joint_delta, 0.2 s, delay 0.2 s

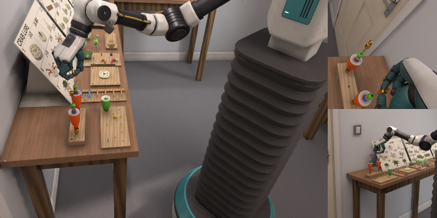R joints 33 34 75 42 -76 -19, 566 -460 182, -1 0 -100, 98 19 -1, 0, tips 17 35 106, 19 56 108, 7 43 67, -10 40 59, -21 40 54. Torso joints 449. Base. Camera 949 247 691, -61 -49 -62, -68 72 10

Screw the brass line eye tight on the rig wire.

R478391540102467999501t501506497i501495497m500501497r499501498l500502497 B500500500
